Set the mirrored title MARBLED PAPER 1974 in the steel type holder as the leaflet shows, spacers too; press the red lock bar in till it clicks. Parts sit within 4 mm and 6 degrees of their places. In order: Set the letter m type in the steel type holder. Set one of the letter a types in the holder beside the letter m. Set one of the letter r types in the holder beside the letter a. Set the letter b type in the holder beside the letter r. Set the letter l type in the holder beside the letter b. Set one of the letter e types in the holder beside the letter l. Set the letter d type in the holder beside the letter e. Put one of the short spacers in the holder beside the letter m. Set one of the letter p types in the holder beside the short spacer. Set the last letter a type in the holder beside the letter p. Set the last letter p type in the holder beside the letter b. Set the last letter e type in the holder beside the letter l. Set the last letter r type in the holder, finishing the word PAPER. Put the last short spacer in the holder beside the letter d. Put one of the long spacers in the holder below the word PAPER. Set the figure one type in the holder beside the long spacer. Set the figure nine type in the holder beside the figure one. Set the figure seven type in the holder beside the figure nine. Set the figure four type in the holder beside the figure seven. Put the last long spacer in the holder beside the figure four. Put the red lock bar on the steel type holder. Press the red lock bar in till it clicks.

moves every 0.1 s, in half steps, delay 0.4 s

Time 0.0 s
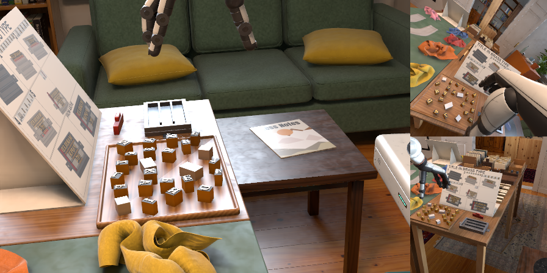C524 R492560487500600500400500501136t521485675i530648677m506649678r482650673l460647646e629493500

hold
Ri499500500m500498500
Ri497500500m500473498r500485502l500497502
Ri494500500m501437479r501441491l502469509
Ri493500499m502422446r502416458l509424494
Rm503443439r503428424l511413455
Rm502476456r501466433l506444432
Rr501494464l502483451
R500500500m500498491l501501480
Ri499501500m500500493r501501497l501502494
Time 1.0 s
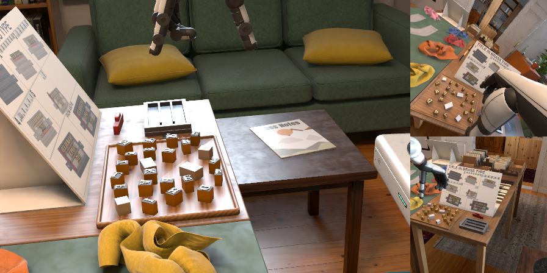C524 R492560487500600500400500501104t521484675i523646677m507573641r484574648l466590651e629493500

R496502501500496500500t500506501i499496500l501502495
R490506502500492500500t500511501i500490500l500501496
R478516502500482500500t500513501i500488500
R464524503500472500500t500513500i500489500
R450534506498464500500t500513500i500488500
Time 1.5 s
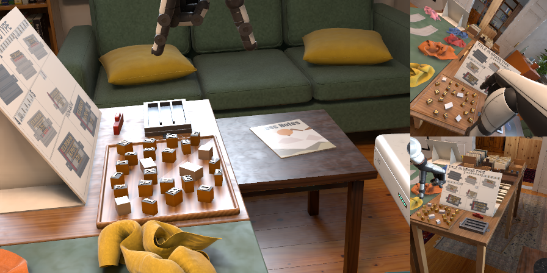C524 R492561487500600500400500501097t521484675i521644678m509561607r486557594l470555587e629493501

R438542506498456500500t500513500i500488500
R434544507498452500500t500513500i500489500
R432544507498450502500t500512500i500488495
R434544505498450502500t500510499i500488489
R436544505498452500500t500509494i501488482
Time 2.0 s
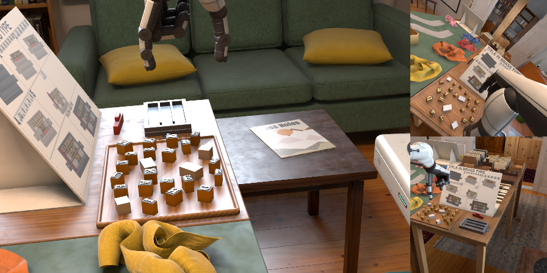C524 R483567488500600500403500476067t522505676i521624678m509562605r486557594l469555585e618491499

R434546505496452501500t500510486i502489483
R434544505496452503500t500509484i502490490
R440542506498454502500t500503491i502490496
R448536504498460500500t501505490i501494499
R458528504498468500500t502510494i501495500
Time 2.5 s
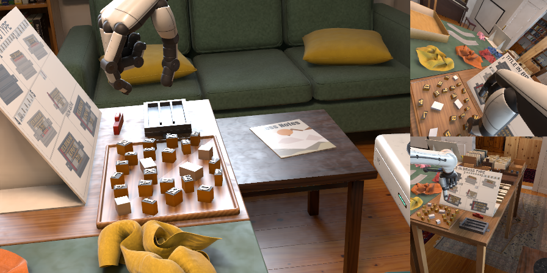C524 R464580489501600501425501434039t522523673i522603663m509562605r486557594l469555585e589494502

R470520504498478502500t502511495i500495500
R482512502500486502500t501509499i500496500
R490506502500492500500t501505500
R496502501500496500500t500502500
Rt500501500
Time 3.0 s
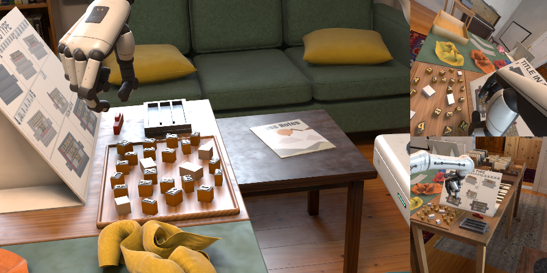C524 R449590490501600500455500411020t523535655i525592657m509562605r486557594l469555585e561507506

Rt500499500
Rt500501499i500497499m500500499r500500499l501500499
Rt500502500i500499500m500500501r500500501l501500500
Rt500503499i500498499m500501500r500500499l500500499
Rt500502500i500501500m500501501r500500501l500500501
hold
Rm500500501l501500500
Ri500499500
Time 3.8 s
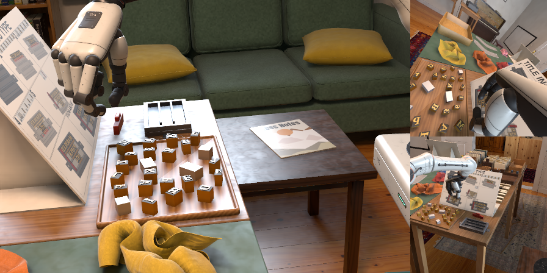C524 R447591490500600500460500408010t524543655i525589656m509561605r486557593l470555584e556511507

Ri500499500
R502496502
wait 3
R502500500
hold
Re498488500
Re496478501
Re494472501
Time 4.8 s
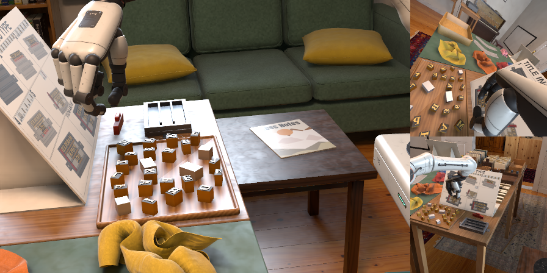C524 R447591490500600500460500408010t524545655i525589657m509562606r486557594l470555585e556511507

Re492472502
Re492470502
Re492470502
Re494474501
Re494478501
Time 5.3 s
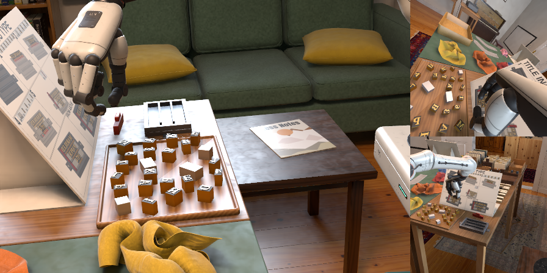C524 R447591490501600500460500408010t524545655i525589657m509562606r486557594l470555585e556507507

R502496502e496484501
Re498490500
hold
R502498500
R502498500
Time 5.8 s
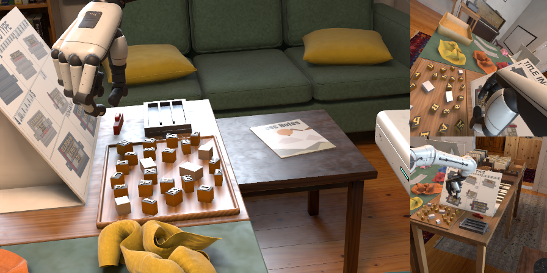C524 R447591490501600500460500408010t524545655i525589657m509562606r486557594l470555585e554499508

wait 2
R503504505500502500500
R503512514500506500500
R505524524498514502500
R504534532498518502500
R506546538500520500500
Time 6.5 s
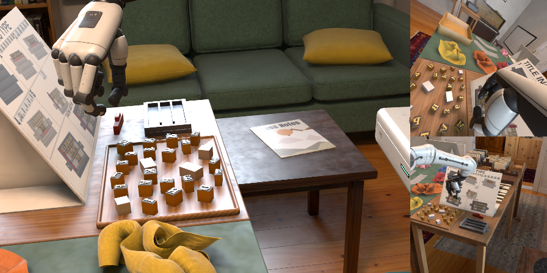C524 R447591490500600500460500408010t524545655i525589657m509562606r486557594l470555585e554498508

R506556538500520500500
R506552529500516502500
R504540522500512502500
R503524514500508502500
R504514507
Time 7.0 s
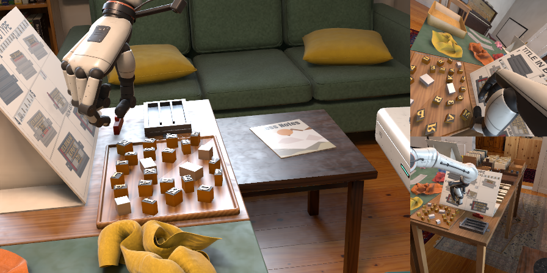C524 R448601498501600499447500415010t524545655i525589657m509562606r486557594l470555585e555497510

R502504502502502502500
hold
R502496500500500500500
hold
hold
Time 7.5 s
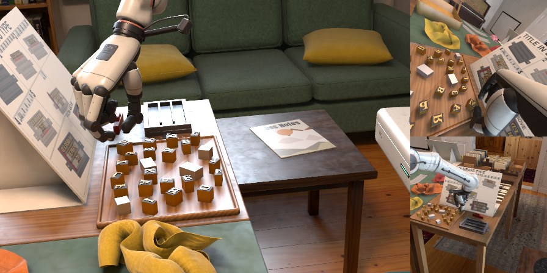C524 R448610502500600499440499420010t524545655i525589657m509562606r486557594l470555585e554498512

hold
R511500494
R522504487
R520510488
R513514491
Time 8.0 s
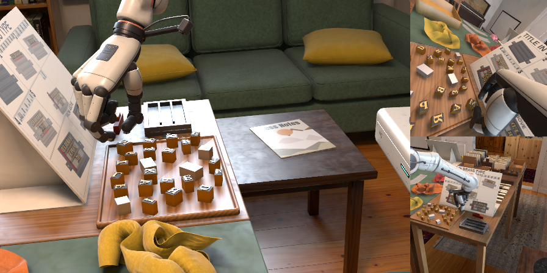C524 R448610503500600500440499420010t524545655i525589657m509562606r486557594l470555585e554498512

R507512496
R504508499t500502500i500497500
Rt500504500i500495500
Rt500504500
Rt500504500i501495500
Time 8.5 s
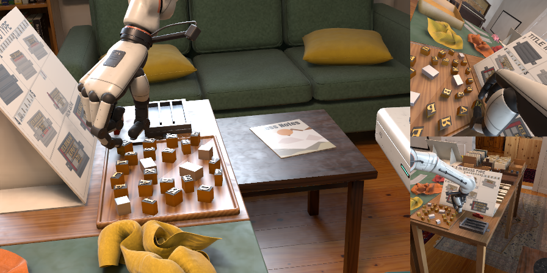C524 R452613500500600500440500420010t524545655i525589657m509562606r486557594l470555585e556497511

Rt500498500i500499500
Rt501501498i501497498m500500499r500500499l500500499
Rt501504497i501495497m500500495r500500496l500500497
Rt501508497i501492496l501500496
R502496500i501492497m500500495r500500496l501501496
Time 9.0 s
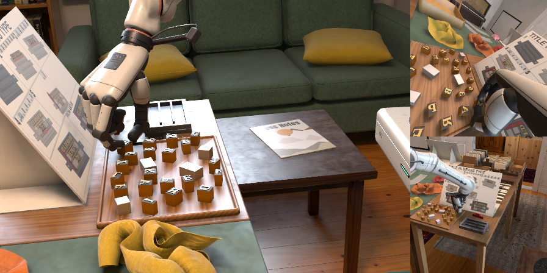C524 R452613500500600500440499420005t524548655i525586657m509562606r486557594l470555585e555497511

R502480500m500500495r500500496l501501496
R502462502r500500496l501501496
R502448512502504500500m500500496r500501496
R504446522504510497500m500500496r500501496l500501497
R506454540505518493500
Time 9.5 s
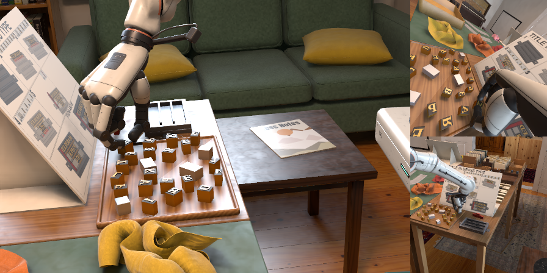C524 R452612500500600500440500420005t525547655i525584657m509562599r486557589l470556580e556496511

R508472560506526491500m500500496r499501496l500501497
R509488576508532490500
R511492587510538488500m500501497r500501497l500501498
R513494593508540488500m500502498r500502498l500501498
R513498593506540491500
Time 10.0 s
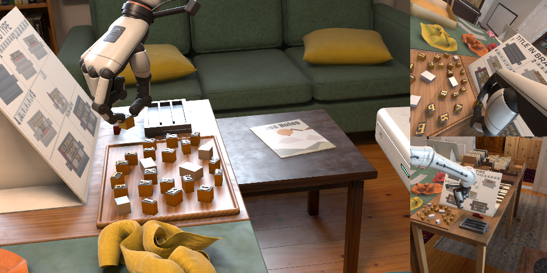C524 R453601507503600502432504427005t525547655i525584657m509562593r486558584l470558575e561493511

R513502593505540493500
R513502593505540495500m500500499r499502499
R513506583505536495500
R512508571504530497500
R509510553502522498500
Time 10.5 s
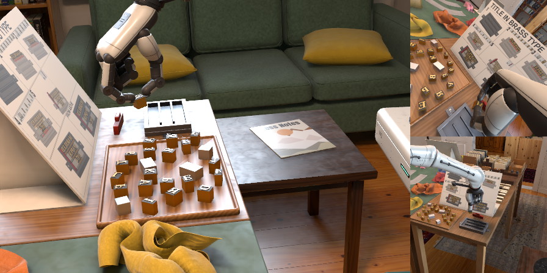C524 R457600531515599504411515457006t525547655i525584657m509564590r486560580l469559572e564491515

R508508541502518500500
R505506524502510500500
R502502512502506500500
R501500504
R502498500
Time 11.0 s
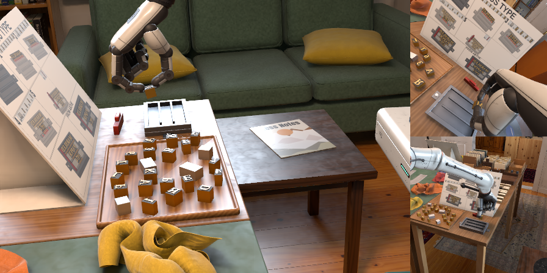C524 R460602550519598500403519484006t525547655i525584657m509564589r485561579l469559572e565492520

hold
hold
hold
R501506504502502502500
R499514506502504502500
R501518504
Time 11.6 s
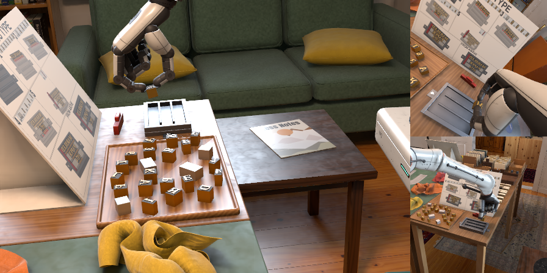C524 R460603553519598500403519488006t525547655i525584657m509564589r485561579l469559572e565492521

R502518502
R502518502
R500514500
R502508500498500509500
R504502499498500519500
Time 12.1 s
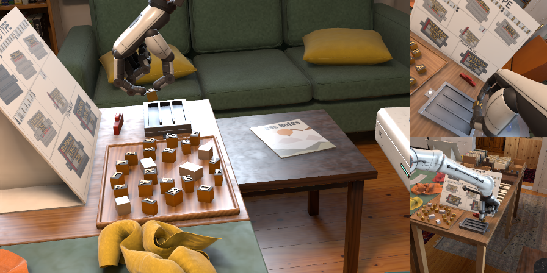C524 R460606554519598500402519490006t525547655i525584657m509564589r485561579l469559572e564493522

R506498501497500525500
R509500502497500527500
R507502507496502523500
R505504507497502515500
R502506508498500502500
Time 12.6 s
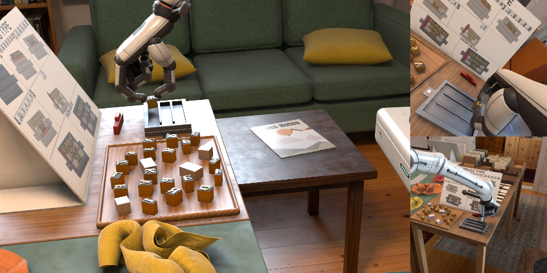C524 R460610554512599499401512490006t525547655i525584657m509564589r485561579l469559572e565493522

R500506508501500494500t500506497i501494497
R499504504501500494500t500502499i500498499
Rt500499500i500501500
R502498500t500499500i500502500
Rt500498500i500503500
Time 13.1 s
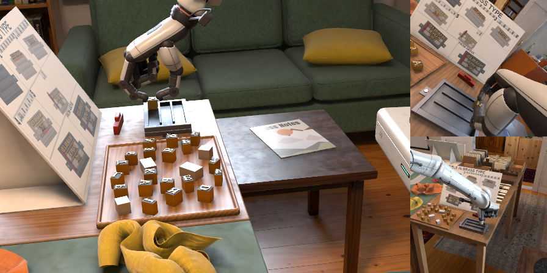C524 R460611556497600498401497490006t525547655i525584657m509564589r485561579l469559572e569491523

Rt500497500i499505500m500499503r500499502l500499502
Rt500498500m500499508r500498506l501498505
Ri500502500m500499508r501495507l500498504
Rm500500509r500498508l501498507
Rm500500508
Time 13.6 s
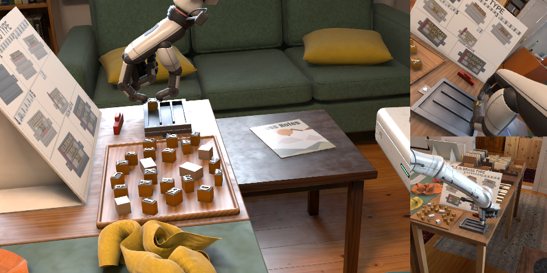C524 R460612556500600498400499490008t525546655i525586657m509564589r485561579l469559572e568491524

Rm500500507r500500506l501500505
Rm500500503r500500503l501500502
Rm500500502r500500503l501500503
R502496500r500500502
R502482500
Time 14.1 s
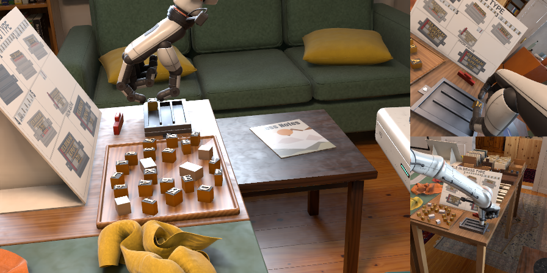C524 R460612556500600498400499490011t525544655i525590657m509562601r486557589l469556580e568491524

R502470498m500500501l500500501
R502468489500502498500
R504474479501504496500
R504480460503508493500
R507486442502510489500
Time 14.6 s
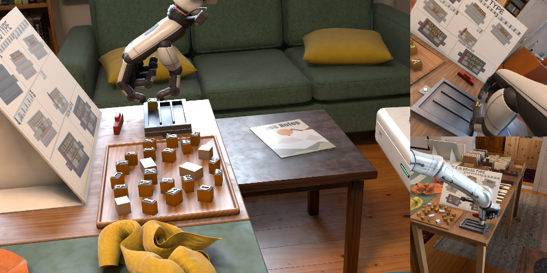C524 R460611556500600498401499490011t525544655i525590657m509562605r486557594l470556584e568491523

R507490425502512487500
R507494415502514487500
R509496411502516487500
R509498411502516489500
R509500411500516492500
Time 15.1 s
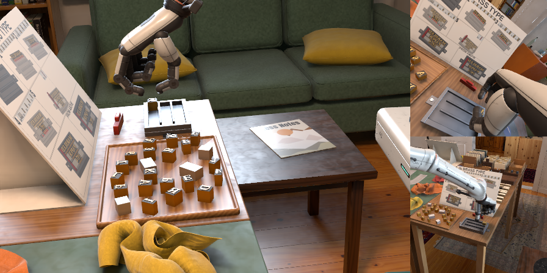C524 R461605548505600498400505496011t525544655i525590657m509562605r486557594l470556584e572487518

R509504413501516494500
R509508423499514496500
R509514433499512496500
R507514452500510498500
R507516464498508500500
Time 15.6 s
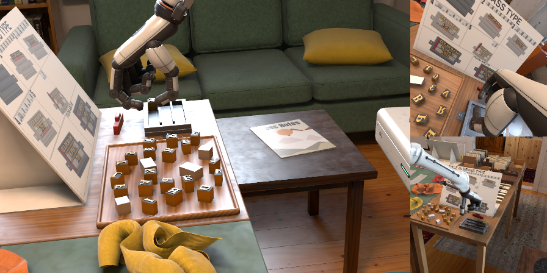C524 R463604524514599498402515510011t525544655i525590657m509562605r486557594l470556584e574484507

R505512476498504500500
R504504487
R501500496
hold
hold
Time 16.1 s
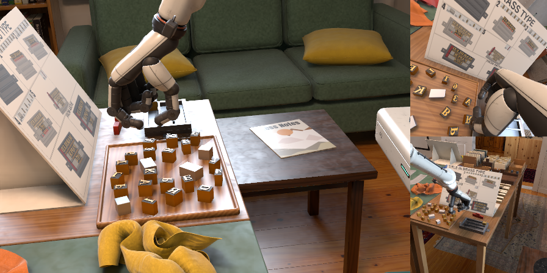C524 R464608507516599496404517521011t525544655i525590657m509562605r486557594l470556584e574484502

R502498502500502500500
hold
hold
R497500484
R494506471
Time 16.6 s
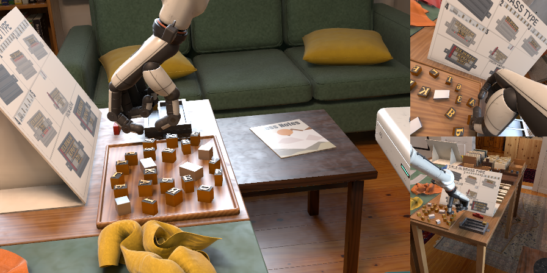C524 R464609505516599496404517521011t525544655i525590657m509562605r486557594l470556584e574484501

R497514476
R500518490
R502516498
R502512500
hold
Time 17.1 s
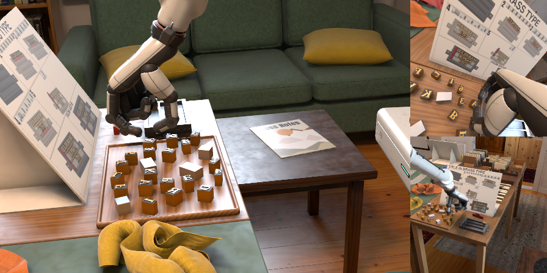C524 R464610502517599496404517522011t525544655i525590657m509562605r486557594l470556584e573485500

hold
Rt500503500i500497500
Rt500505500i500494500
hold
Rt500503500i501494500
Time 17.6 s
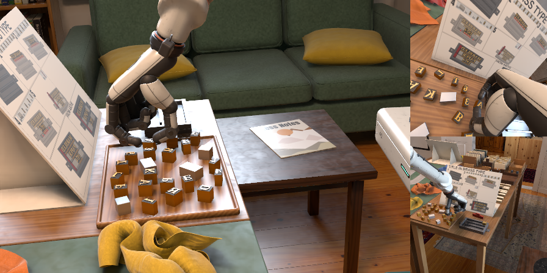C524 R463614501517599496404517522011t525544655i525590657m509562605r486557594l470556584e571486500

Rt500500499i501498498
Rt500503498i501496497m500500497r500500497l501500498
Rt501506497i501494496m500499495r500500496l501501496
Rt501507497r500500496
R502496502t501508497i501492497m500500495r500500496l501501496
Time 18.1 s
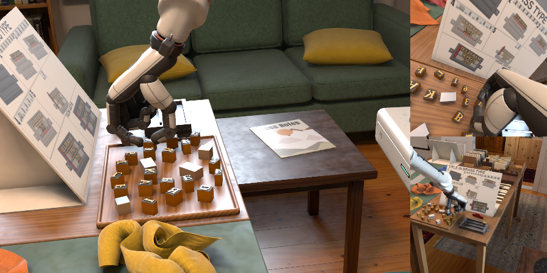C524 R463614501517599496404517522005t525547655i525585658m509562605r486557594l470556584e571486500

R502482502m500500495r500500496l501501497
R502464502r500500496l500501497
R500454510500498498500m500500496r500501496l500501497
R499456525499496494500m500500496r500501496l500501497
R495468548496490491500
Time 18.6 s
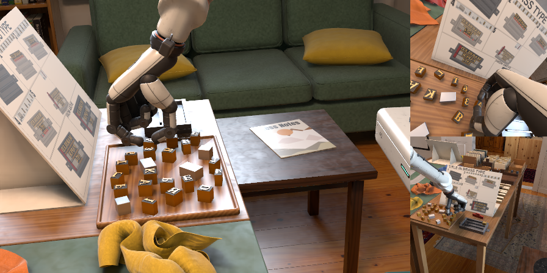C524 R464613501517599496404517522005t525547655i526585657m509562599r486557589l470557579e571486500

R493480567495486487500m500501496r500501496l500501497
R493490587497482484500
R491494600497480484500
R493498606497478486500m500502498r499502498l500500499
R494502601498478490500
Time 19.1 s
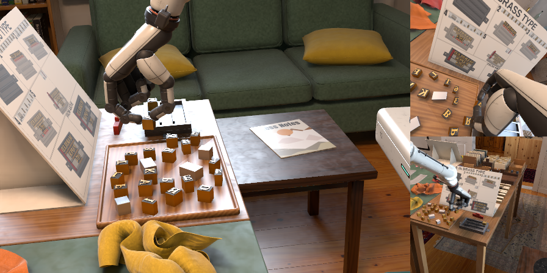C524 R463603510523597496404524515005t525546655i525584657m509562592r486558583l470559575e572485503

R496504591499482494500
R497508576502484498500
R497508558502488500500
R498508541502492500500
R501506526502494500500
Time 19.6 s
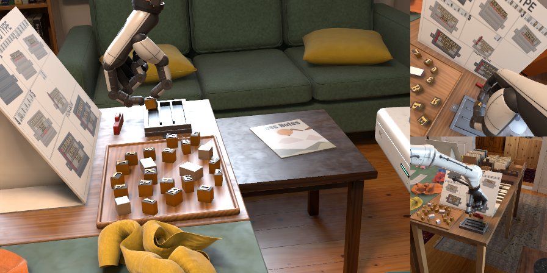C524 R461603538535594499406535496007t525546655i525584657m509564589r486560580l469559572e561493515

R501502514
hold
hold
R502498500
R502498500500498500500
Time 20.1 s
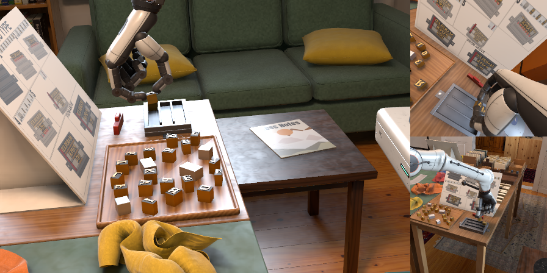C524 R461606548535593502407536489007t525546655i525584657m509564589r486560580l469559572e558497520

hold
hold
R500508502498496500500
R501516504498492500500
R501520504
R502516500498500502500
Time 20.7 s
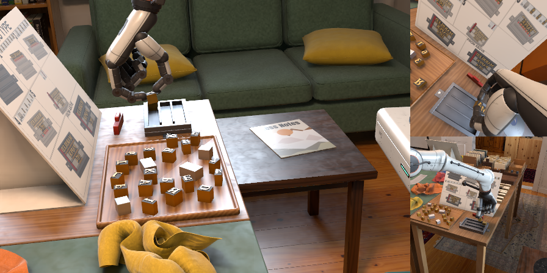C524 R461606549535593503407536488007t525546655i525584657m509564589r486560579l469559572e558497520

R504508499498500509500
R504502501497500517500
R504500501497500525500
R507500503495500527500
R507500505496500523500
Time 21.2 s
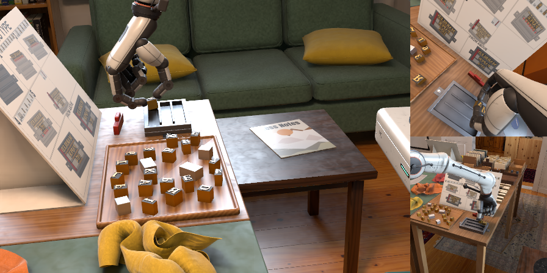C524 R460610549535594502408535485007t525546655i525584657m509564589r486560579l469559572e556499521

R505504507499500515500
R502506508500500502500
R499506506501500494500t500507497i501495498r500501500
R499504504501500494500t500502499i500498499
Rt500499500i500501500r500499500
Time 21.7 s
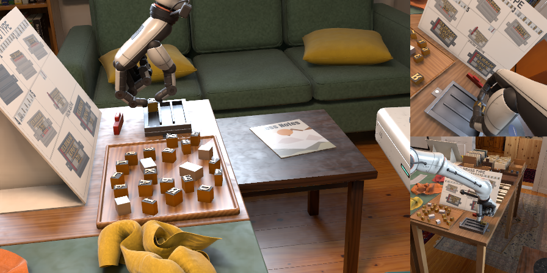C524 R461611550515599500402514484006t525546655i525584657m509564589r486560579l469559572e564493521

Rt500499500i500502500r500499500
Rt500498500i500503500
Rt500497500i500503500
Rt499498500i499503500m500498505r500499503l500499502
Rm500499508r500498509l501497507
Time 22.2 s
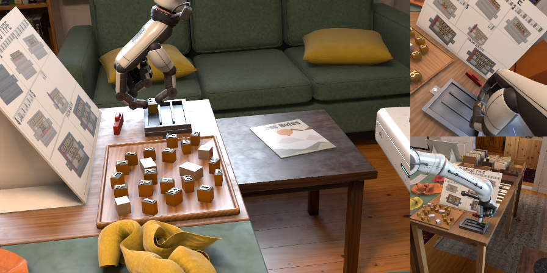C524 R460613551517599500403517484007t526546655i525584657m509564589r486560580l469559572e563494522

Rt499501500m500499508l500499506
Rm500500509r500499505l501499503
Rm499499508r500500503l501498504
Rm500498506r500500503l501498504
Rm500500503l501498504
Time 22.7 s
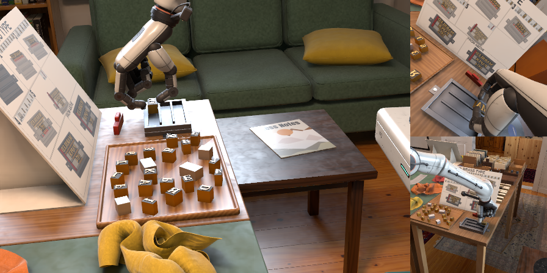C524 R460613551517599501403517484011t525543655i525589657m509563595r486558585l469557577e563494522

R502496500m500500502r500500503l501500503
R502482500r500500503
R504466497l500501502
R504464489500498500500
R505472476500496500500
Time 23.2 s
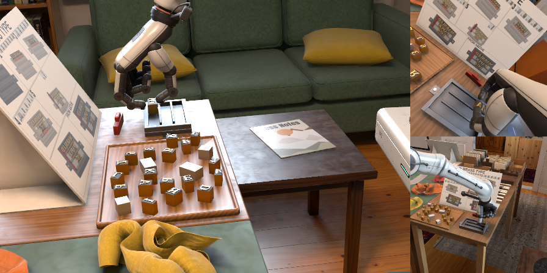C524 R460613551517599501403517484009t524544655i525589657m509561604r486557591l470555582e563494522

R507480456500490500500
R512484436500486500500
R516490419502482500500
R516494409502478500500
R517498401500476500500
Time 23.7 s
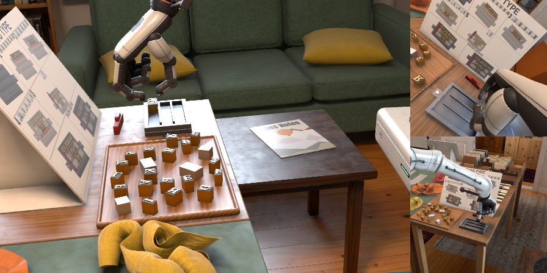C524 R461606549517599501403517482010t524544655i525589657m509561605r486557594l470555585e565492520

R517500401500478500500
R519498400498478500500
R519498400498478500500
R517498403500478500500
R517498403500478498500
